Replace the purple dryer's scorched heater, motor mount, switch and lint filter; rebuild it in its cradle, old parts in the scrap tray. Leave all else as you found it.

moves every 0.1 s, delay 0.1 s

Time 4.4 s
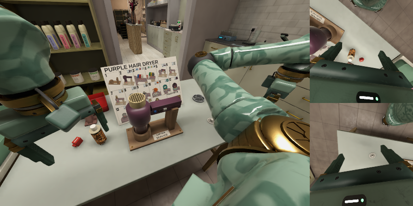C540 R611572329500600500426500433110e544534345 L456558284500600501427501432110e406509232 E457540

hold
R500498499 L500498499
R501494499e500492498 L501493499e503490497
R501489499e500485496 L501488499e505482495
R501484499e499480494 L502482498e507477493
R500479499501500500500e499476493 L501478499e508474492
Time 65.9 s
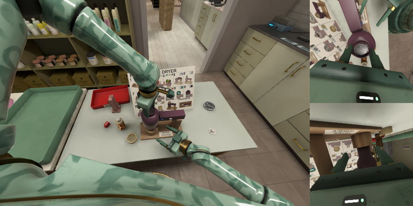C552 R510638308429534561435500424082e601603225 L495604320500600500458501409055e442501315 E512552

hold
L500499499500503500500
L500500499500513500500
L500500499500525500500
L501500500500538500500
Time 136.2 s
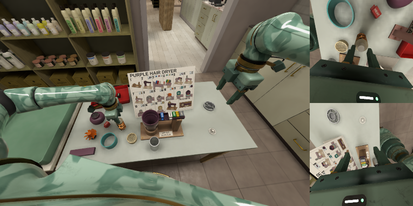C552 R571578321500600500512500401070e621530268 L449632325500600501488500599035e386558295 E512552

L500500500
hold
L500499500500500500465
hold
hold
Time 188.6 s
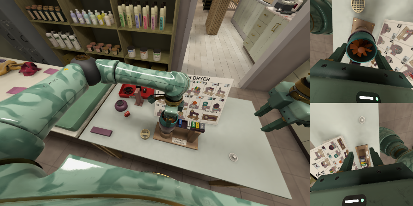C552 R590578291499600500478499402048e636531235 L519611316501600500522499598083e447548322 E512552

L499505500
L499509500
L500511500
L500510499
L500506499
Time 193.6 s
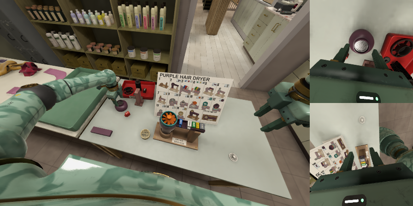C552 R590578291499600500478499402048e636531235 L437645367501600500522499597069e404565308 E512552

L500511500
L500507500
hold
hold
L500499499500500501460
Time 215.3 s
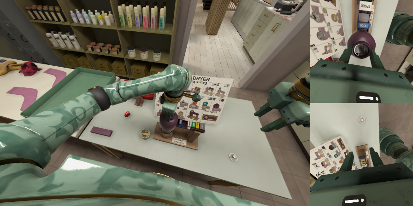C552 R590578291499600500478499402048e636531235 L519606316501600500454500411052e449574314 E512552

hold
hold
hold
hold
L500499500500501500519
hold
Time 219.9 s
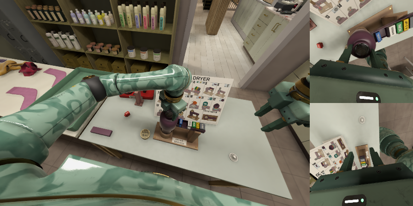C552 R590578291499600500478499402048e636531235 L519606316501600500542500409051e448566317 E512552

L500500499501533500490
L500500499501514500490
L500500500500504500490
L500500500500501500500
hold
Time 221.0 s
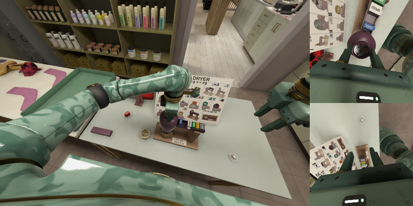C552 R590578291499600500478499402048e636531235 L519607316501600500476500403051e449571315 E512552

L500499500501533500500
L500499500
hold
hold
L500499500501501500540
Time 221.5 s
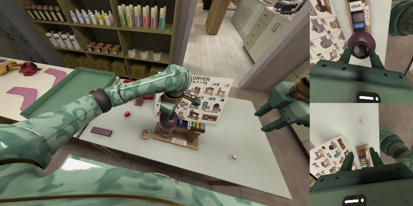C552 R590578291499600500478499402048e636531235 L519606316501600500442501419051e450575313 E512552

L500499500501501500540
L500500499500501500540
L500500499500501499519
L500500500500500499500
hold
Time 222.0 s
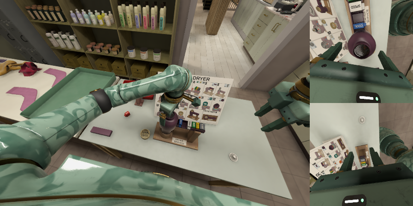C552 R590578291499600500478499402048e636531235 L519606316501600501441501420110e450575313 E512552

hold
hold
L499502499500495500500
L499506499500486500500
L500511500500476500500
L500515500499469500500e498506496
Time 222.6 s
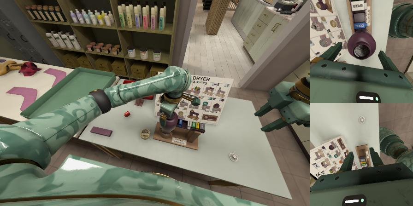C552 R590578291499600500478499402048e636531235 L519608316501600501449501414110e449575312 E512552

L500516499499468500500e498507495
L500514499499472500500e498506496
L500509500500481500500
L500504500500492500500
L500500499500498500460
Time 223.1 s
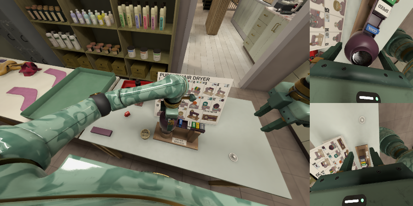C552 R590578291499600500478499402048e636531235 L519615316501600500498500400110e449578311 E512552

L500499499500500500460
L500499500501500500460
L500499500500500500490
L500499500500501500490
L500499500500501500490
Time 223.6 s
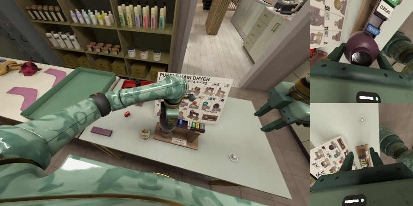C552 R590578291499600500478499402048e636531235 L519615316501600500498500400090e449578311 E512552

hold
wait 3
L500500500501504500500
L500500500501508500500
L500500500501514500500
L500500499501518499500
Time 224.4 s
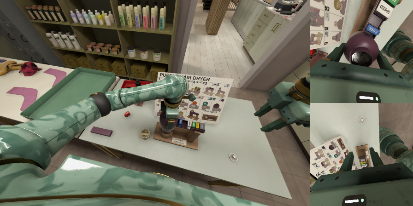C552 R590578291499600500478499402048e636531235 L519615316501600499493499400091e449578311 E512552

L500500498502518499490
L499499499502516500490
L499499500501511501490
hold
L499499500501504500500
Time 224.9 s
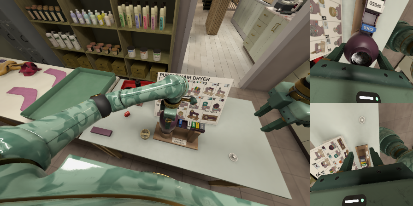C552 R590578291499600500478499402048e636531235 L519615316501600499477500403091e449579310 E512552

hold
hold
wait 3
L500499499501503500520
hold
hold
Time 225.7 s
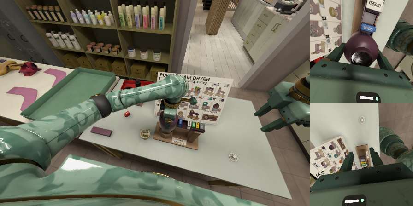C552 R590578291499600500478499402048e636531235 L519615316501600500475500403105e449579310 E512552

hold
hold
hold
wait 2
L499489500
L499477500
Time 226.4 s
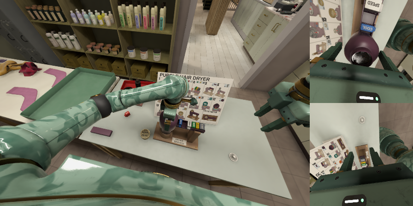C552 R590578291499600500478499402048e636531235 L519615316501600500473500404110e449579310 E512552

L499470500
L499469500500499500500e501475513
L498474500500498500500e500479510
L495482502500496500500e496484508
L485488507500491500500e486487507
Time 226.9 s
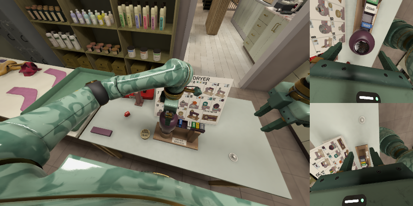C552 R590578291499600500478499402048e636531235 L518601316501600501475501403110e449568316 E512552

L474491512500484500500e474488506
L463495517499475500500e463490503
L456501520499467500500e456493499
L453507522499461500500e454496495
L455511521499458501460e457498492
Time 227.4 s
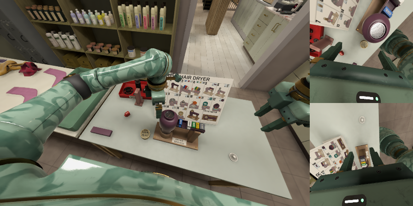C552 R590578291499600500478499402048e636531235 L501598324501600501518500402110e433562318 E512552

L458515520500457501460
L462517518500457501460
L464520516499457500477
L466521516500457500500
L467524515500457500500
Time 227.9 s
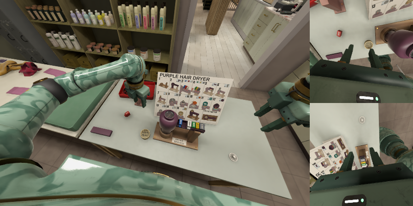C552 R590578291499600500478499402048e637531235 L478609336501600500588499452047e410563312 E512552

L468527515500457500500
L469530515500457500500
L470533514499457501500e486512485
L472538513499459500500
L474543512500460500500
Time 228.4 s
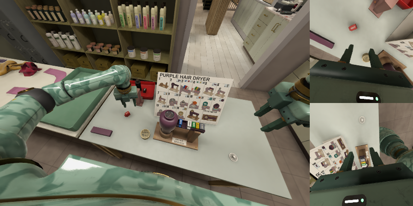C552 R590578291499600500478499402048e637531235 L463624343500600500598500522047e402567305 E512552

L480545510501465500500
L486545507500471500500
L493538503500482500500
L498528501501492500500
L500515500501498500500
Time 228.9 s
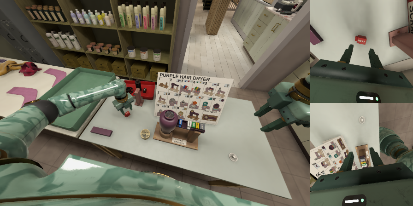C552 R590578291499600500478499402048e636531235 L455647347501600500574500567047e402576299 E512552

hold
L501500499
hold
hold
hold
L495502503
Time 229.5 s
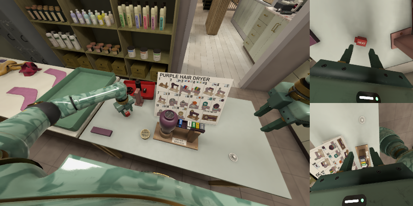C552 R590578291499600500478499402048e636531235 L455649347501600500574499567047e403577299 E512552

L491506506
L492511506
L496515503501500501500
L498510501
L500503500
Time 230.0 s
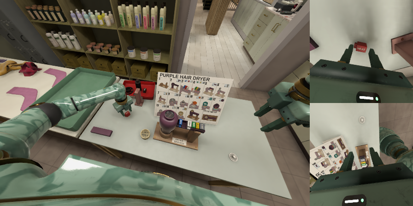C552 R590578291499600500478499402048e637531235 L452653349500600500574500567047e404578299 E512552

hold
hold
L500500500500500500460
L500499500500500500460
L500499500500500500464
hold
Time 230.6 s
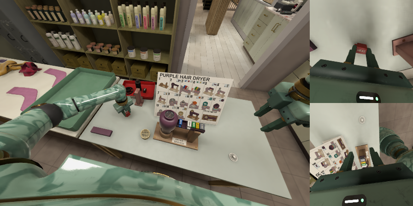C552 R590578291499600500478499402048e636531235 L452654349500600501574500567029e404579299 E512552

hold
hold
L500492499
L501483499
L505477498500499500500
L509474495500498500500
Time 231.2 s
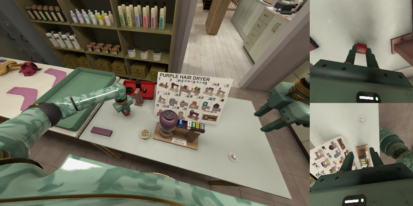C552 R590578291499600500478499402048e636531235 L452649349500600501574499567029e402576299 E512552

L517468492500496500500
L524462489499495500500
L528459487499494500500
L530458486499493500500
L533459485499492500500
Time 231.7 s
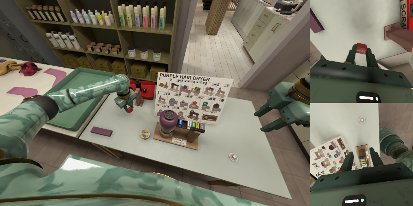C552 R590578291499600500478499402048e636531235 L462633345500600502569499573029e403572303 E512552

L535460485499492500500
L536463484499491500500
L537464483499491500500
L538466483500491500500
L540467483500490500500
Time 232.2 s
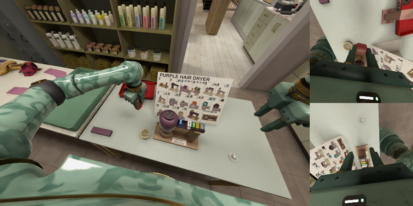C552 R590578291499600499478499402048e636531235 L482611336500600501555499583029e415560315 E512552

L541470482500490500500
L542472481499490500500
L544476480499491500500
L545479480500491500500e544483509
L546484480500491499500
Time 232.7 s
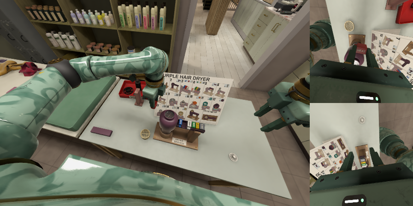C552 R590578291499600500478499402048e636531235 L503597327499600501541500591029e432549322 E512552

L548488479500491499500
L548495480500492499500
L546502480500494499500
L539510483500495499500
L531516486500496499500
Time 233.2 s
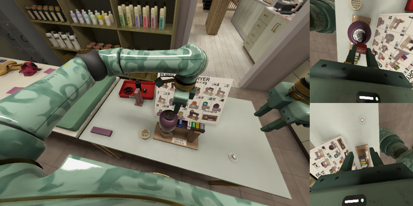C552 R590578291499600500478499402048e636531235 L528593316500600501527499596029e456543322 E512552

L521519491500497499500e520517493
L512520494500498499500
L505522497
L501521499
L499513500
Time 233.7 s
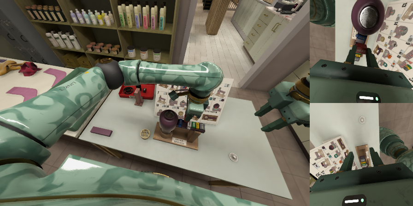C552 R590578291499600500478499402048e636531235 L538604311500600500522500598029e466552318 E512552

L499504500
L500500500
hold
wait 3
L500503499500502500500
L500506499500503499500
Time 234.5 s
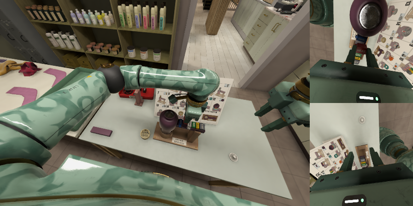C552 R590578291499600500478499402048e636531235 L538606311500600500522499598029e466553318 E512552

L500509499
L500509499499501500500
L500506499
hold
hold
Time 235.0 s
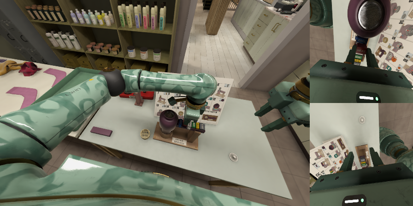C552 R590578291499600500478499402048e636531235 L538610311501600500525500597029e466556317 E512552

L499499500
hold
hold
L500507500
L500514500
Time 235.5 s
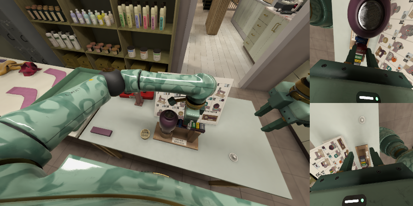C552 R590578291499600500478499402048e636531235 L538611311501600500525500597030e466556317 E512552

L500517499
L500522500500500500500
L500520501
hold
hold
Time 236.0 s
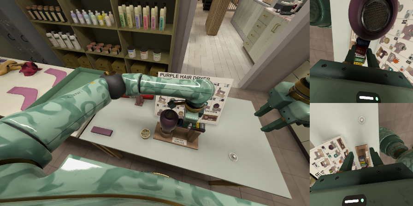C552 R591578291499600500478500402048e637531236 L539614311502600501525499597033e467559317 E512552

L500519504
L500523504
L500521504
hold
hold
L500509504
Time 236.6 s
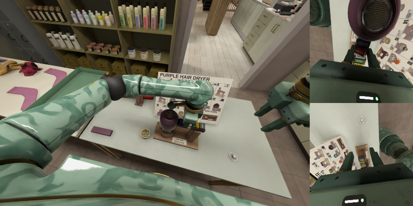C552 R591578291500600500478500402048e637531236 L539615311502600501525499597036e467560317 E512552

L500502504
L500500504
L500501504500499500510
hold
hold
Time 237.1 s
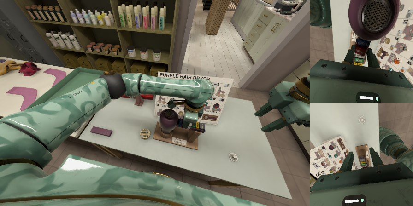C552 R590578291499600500478500402048e637531235 L538614311501600500525500597046e466559317 E512552

hold
hold
hold
hold
L500499499505500499500
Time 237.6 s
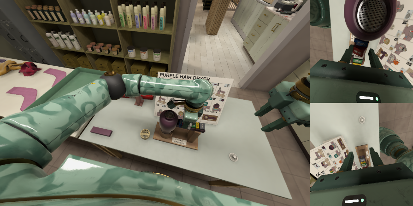C552 R590578291499600500478499402048e636531235 L538615311501600500525500597046e466559316 E512552

L499498498511500498500e498501500
L499498498515500497500
L499498497517499496500
L499497498519499495500
L499496498519500495500
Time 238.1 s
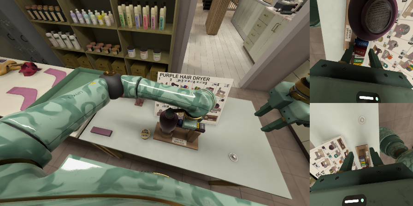C552 R590578291499600500478499402048e636531235 L538614310506597523523476594046e465559316 E512552

L499497498516500496500
L499497498512499497500
L500498498507499498500
L500499499
hold
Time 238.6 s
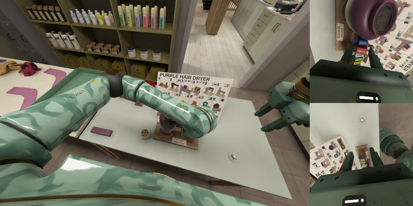C552 R590578291499600500478499402048e636531235 L538613310512589544520454587046e467557317 E512552

hold
hold
L500500500496500501500
L501500501493500502460
L501499501495500501460
L500499500498500500460
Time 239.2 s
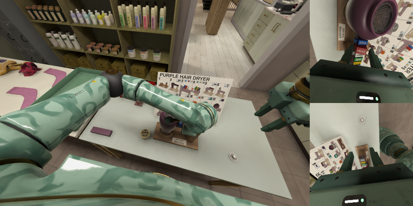C552 R590578291499600500478499402048e636531235 L538613310510592539521460589032e466557317 E512552

L499500500500500500490
L499500499500500500490
L500500499500500500490
L500500500
hold
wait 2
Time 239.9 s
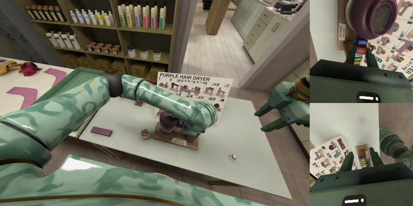C552 R590578291499600500478499402048e636531235 L538613310510592538521460589029e466557317 E512552

hold
L500499500496500501500
L499497501491500502500
L499496501487500503500
L499495501485501503500
L500495500484501504500
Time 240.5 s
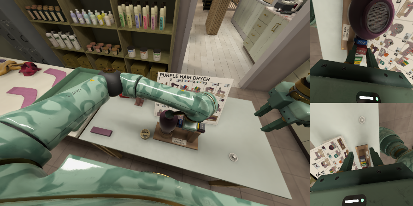C552 R590578291499600500478499402048e636531235 L538612310507597525522474594029e465556317 E512552

L500495500485500504500
L500495500487500503500
L500496501489500502500
L499497500
L499499500498500501500
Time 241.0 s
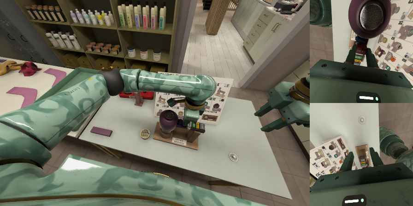C552 R590578291499600500478499402048e636531235 L538610311501600500524499597029e465555317 E512552

L500499500
hold
hold
hold
L500506499
L500511498
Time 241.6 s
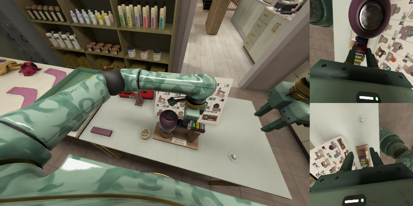C552 R590578291499600500478499402048e636531235 L538610311501600500524500597029e466555317 E512552

L500509498e500510497
hold
hold
hold
L500503500
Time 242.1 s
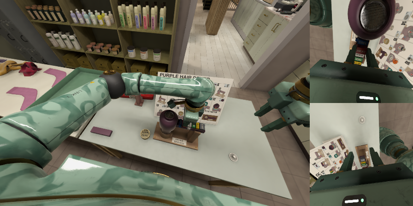C552 R590578291499600500478499402048e636531235 L538613311501600500524500597029e466558316 E512552

L500507500
hold
L499502500
hold
hold
hold
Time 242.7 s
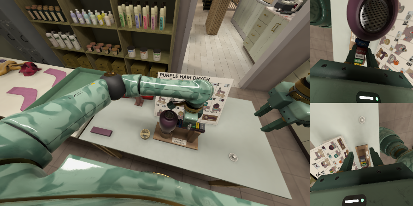C552 R590578291499600500478499402048e636531235 L538615311501600500524500597029e466560316 E512552

L500504500
L500509500
L500512499
L499513499
L499513500
L499514500
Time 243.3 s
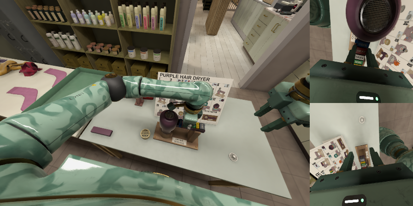C552 R591578291499600500478500402048e637531235 L539617311501600501524499597029e466561316 E512552

hold
hold
L499507500
L499502500
L499501500
L499501500500500500516
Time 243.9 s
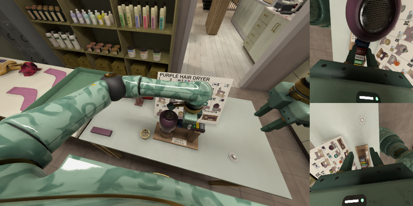C552 R590578291499600499478499402048e636531235 L538616311501600500524500597029e465560316 E512552

hold
hold
hold
hold
hold
L500489499
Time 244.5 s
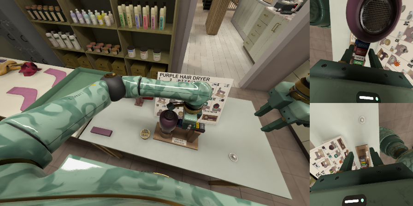C552 R590578291499600500478499402048e636531235 L538617311501600500524500597045e465561316 E512552

L499479499
L494472500
L487470500
L478470501
L468473502
